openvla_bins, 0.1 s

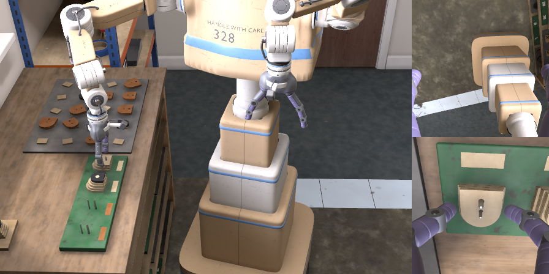R -324 60 1841, 1 78 62, -5 62 -78, 52, tips 0 -34 146, 0 34 147. L 184 -47 1521, 3 79 61, -96 -15 25, 126, tips 0 75 146, 0 -74 147. Base. Camera 2022, -3 -79 -61

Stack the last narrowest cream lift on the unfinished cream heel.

128 115 136 128 132 131 103 128 128 128 128 128 128 128 128 128 128 128 128 255 128 128 128 128 128 128 128 128 128
